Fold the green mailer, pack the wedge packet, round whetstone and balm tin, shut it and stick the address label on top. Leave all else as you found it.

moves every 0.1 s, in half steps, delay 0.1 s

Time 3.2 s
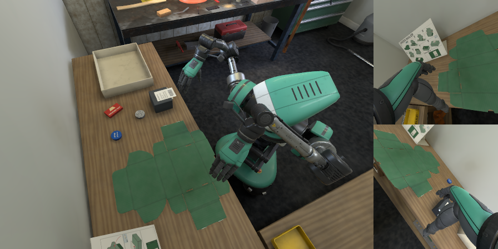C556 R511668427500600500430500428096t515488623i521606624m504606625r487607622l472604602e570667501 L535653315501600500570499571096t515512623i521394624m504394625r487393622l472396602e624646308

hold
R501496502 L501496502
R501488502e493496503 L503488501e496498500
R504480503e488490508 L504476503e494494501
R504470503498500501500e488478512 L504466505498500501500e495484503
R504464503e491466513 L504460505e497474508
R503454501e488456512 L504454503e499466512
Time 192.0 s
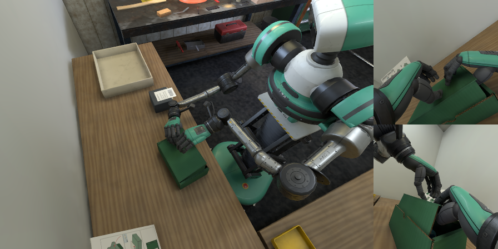C556 R496689355524542412475415453013t515532625i519559626m505560624r488559621l473556609e561677442 L501681347462591482582542538030t515475624i521430625m504431626r488431621l473428610e584635292

R494490516503506501500t500491499i501510499m500509501r500509500
R491494522503508501500t500492499i502508500m500507501l500509500
R490496525504510503500i502504500m500502501r500504500l500508500
R490496525504510503500
R489498528505510502500t501501500
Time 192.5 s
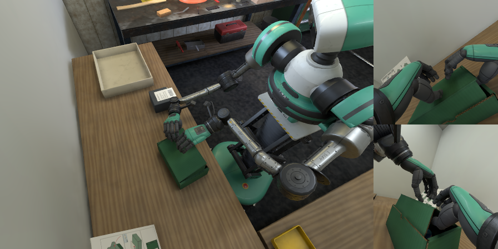C556 R494687359518544412473416453035t515520624i520569626m505569625r487569621l473568609e563678446 L501681347461591482582542538030t515475624i521430625m504431626r488431621l473428610e584635292

R490500525507514501500t501503500
R492500521511524504500t501504500 Lt500504501
R493500519514532507500t500505500
R495498518516536510500t500505500
R495496518518534509500t500505500
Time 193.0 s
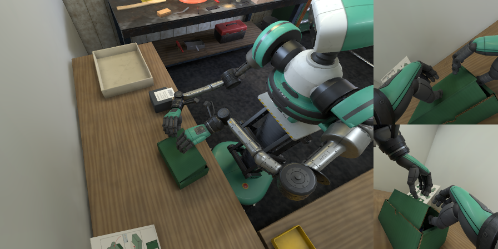C556 R491687365502551414467419451033t515521624i521570625m505569625r487570621l473572609e569679454 L501681347461591482582542538030t515475624i521430625m504431626r488431621l473428610e584635292

R493496519521532508500
R489496519525528506500t500502500
R489498519529524506500t500499500e486464569
R487496519533522504500e468450573
R489496519533522504500
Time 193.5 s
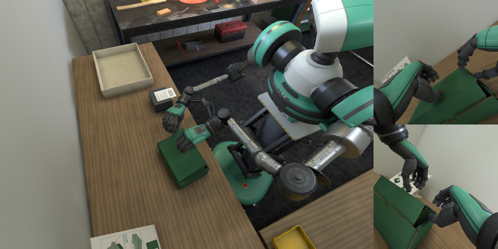C556 R488687370478566429459427445029t515526624i521570625m505569625r487570621l473572609e574676466 L501681347461591482582542538030t515475624i521430625m504431626r488431621l473428610e584635292

R489494514524518504500e477468535 Lt500504501
R494496507512510503500e489488514
Re496498502
Lt500505500
hold
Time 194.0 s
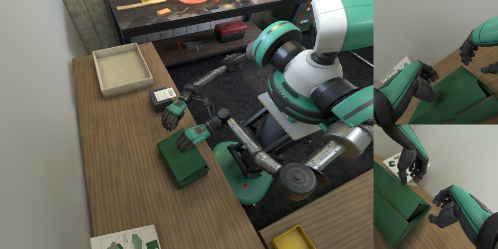C556 R486686373469577444454436438030t515524624i521570625m505569625r487570621l473572609e570670475 L501681347461591482582542538030t515475625i521430625m504431626r488431621l473428610e584635292

hold
hold
L506512504503496496500
L510522506505492491500
L512530506506492488500
L509528505506494488500
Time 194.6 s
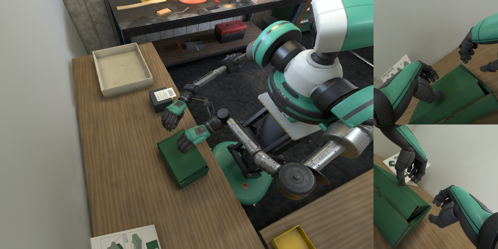C556 R486686373469577444454436438030t515524624i521570625m505569625r487570621l473572609e570670475 L502683347463591483582541539030t515476624i521430625m504431626r488431621l473428610e583636293

L505528502506498488500
L503526501504500489500
L502526499505502491500t500503501
L503524501505502491500
L503522501504502494500
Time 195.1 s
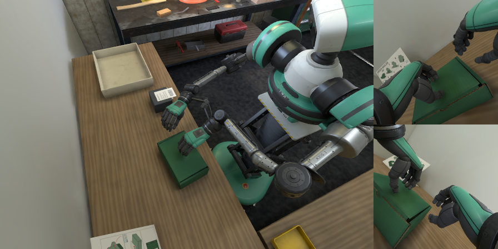C556 R486686373469577444454436438030t515524624i521570625m505569625r487570621l473572609e570670475 L503690348473595485585531543031t516477624i521430625m504431626r488431621l473428610e584639294

L504518503504502494500e498500501
L505518502t499502500
L504518500502500495500
L502496499499500498500
R497500499 L496470497498500501500t500507501
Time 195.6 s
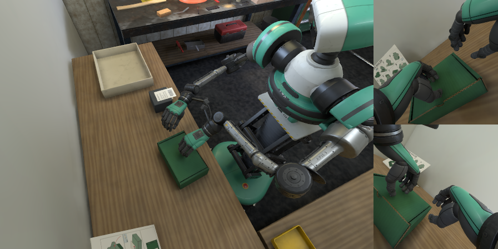C556 R486686373469577444454436438030t515524624i521570625m505569625r487570621l473572609e570670475 L505693349477597489587525543028t515473624i521430625m504431626r488431621l473428610e584639294

L494444496496500506500t500507501
L494436496t501500500e495472494
L497456499497498504500t500497500e496478495
hold
hold
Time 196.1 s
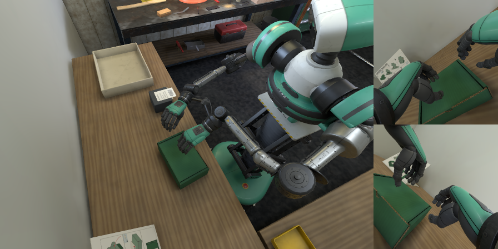C556 R486686373468577444454436438030t515524624i521570625m505569625r487570621l473572609e569669475 L504683348476596488586527543032t515478625i521430625m504431626r488431621l473428610e583635293

hold
hold
R510502544497506504500 L514500464
R519506586494512510500 L527500432
R525506603492514511500e553446588 L533500416e557488433
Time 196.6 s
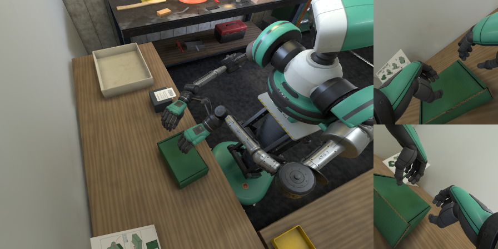C556 R486686373468577444454436439030t515524624i521570625m505569625r487570621l473572609e571669477 L504683348476596487586527543030t515476625i521430625m504431626r488431621l473428610e584635291

R523504591492512511500e568480550 L531500425e553486444
R519504586491512509500e602526505 L527502427e555486447
R520508594490512511500e630556467 L528504420500500500500e564488448
R522506607491514513500 L532502414e572484446
R525506614491516513500 L537502409e579482447
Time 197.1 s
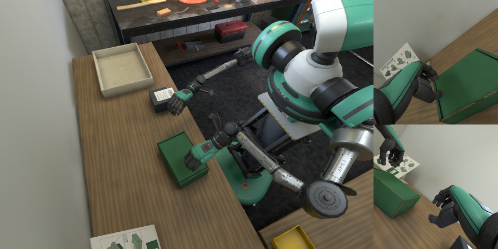C556 R491688399455569443454427449030t515524624i521570625m505569625r487570621l473572609e592668485 L511684327475596487586528543030t515476625i521430625m504431626r488431621l473428610e598632277

R525506617491516513500 L537502409e580482453
R524508615489516514500 L534502409e580482460
R522510616489516514500 L529502422e569484469
R523510613490516511500 L518500454
R521508614490514511500e535504470
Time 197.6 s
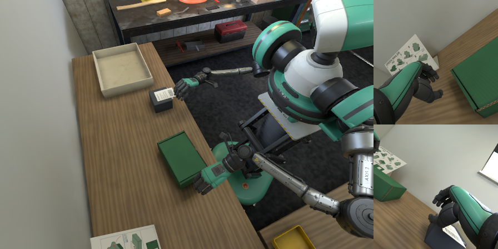C556 R497689428440558446457419461030t515524624i521570625m505569625r487570621l473572609e616675472 L520684305475596487586528543030t515476625i521430625m504431626r488431621l473428610e617628266

R521510614490514511500e523502478
R509518598490514511500e504506480
R480532551494512510500e474518479
R460536510 L499500498
R467526491
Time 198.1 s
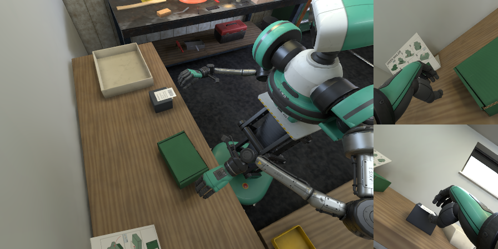C556 R500692452429549449460413472030t515524624i521570625m505569625r487570621l473572609e620677466 L521684303475596487586528543030t515476625i521430625m504431626r488431621l473428610e619627265

R488510497500502500500
R500500500
hold
hold
hold
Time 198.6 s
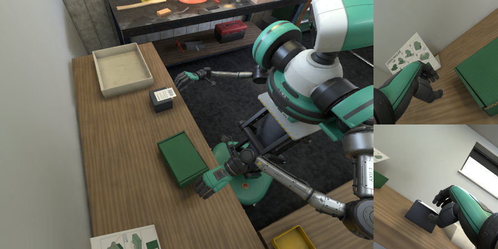C556 R495696451427547450461412474030t515524624i521570625m505569625r487570621l473572609e615679464 L520684303475596487586528543030t515476625i521430625m504431626r488431621l473428610e619627265

hold
R500502500
hold
R500500500
hold
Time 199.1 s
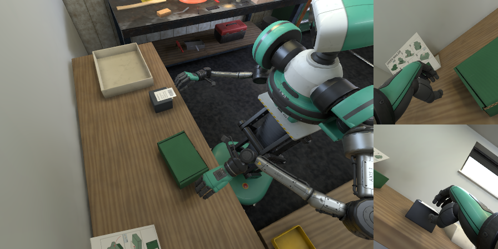C556 R495696451427547450461412474030t515524624i521570625m505569625r487570621l473572609e615679464 L521684303475596487586528543030t515476625i521430625m504431626r488431621l473428610e619627265

hold
R481502489
R465504477
R457504470
R463504473
R470500479
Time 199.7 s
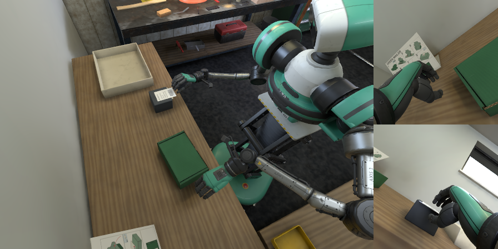C556 R490697448427547450461412474030t515524624i521570625m505569625r487570621l473572609e611680463 L521684303475596487586528543030t515476625i521430625m504431626r488431621l473428610e619627265

R477498484
hold
R496500497
R500500500
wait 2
Rt500504500i500495500m499495500r500496500l500495500
